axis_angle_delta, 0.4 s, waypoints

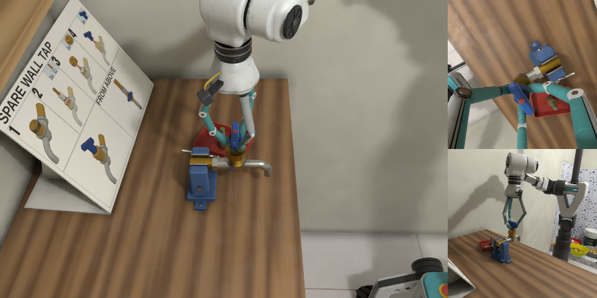R 668 -80 150, 0 0 -100, 49 -87 0, 20, tips 0 -18 199, 14 7 199, -13 7 199. Base. Camera 634 507 777, 6 -67 -74, -100 -5 -4

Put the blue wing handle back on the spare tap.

position: -0.1 0.0 -0.7; gripper: 0.5; thumb: 0.0 1.1 -0.3; index: -1.2 -0.9 -0.5; middle: 1.1 -0.8 -0.5
base: 0.0 0.0 0.0
